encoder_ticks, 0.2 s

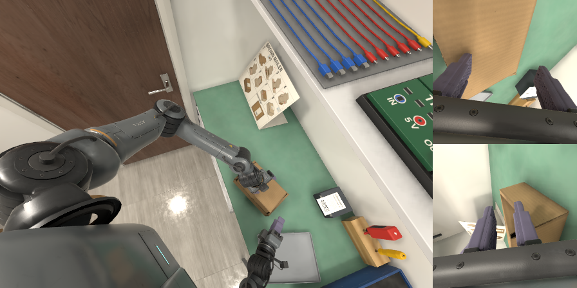R joints 13 35 -93 84 62 -20 -45, 394 -151 118, 91 16 -38, -38 -6 -92, 28. L joints 47 26 -91 89 -28 -40 23, 463 3 146, 39 -31 -87, 90 -8 43, 90. Torso joints 741. Base. Camera 199 43 970, 26 29 -92, 75 -67 0
2194,2441,986,3009,2751,1819,1536,28,2587,2341,1012,3056,1725,1598,2307,90,741,0,0,2048

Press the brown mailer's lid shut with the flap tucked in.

2211,2423,1030,2930,2754,1847,1593,28,2561,2323,983,3003,1791,1622,2265,84,741,0,0,2048
